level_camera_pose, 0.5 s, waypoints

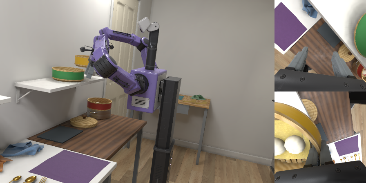R -254 156 1830, -10 98 -14, 86 2 -51, 9. L -271 208 1515, -30 95 4, -30 -13 94, 64. Base. Camera 1457, 2 18 98, 99 -11 0
R436539708490598486586502449009 L432552629470595504470487594064 B500500500

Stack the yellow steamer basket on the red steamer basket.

R452547755492598485596504474000
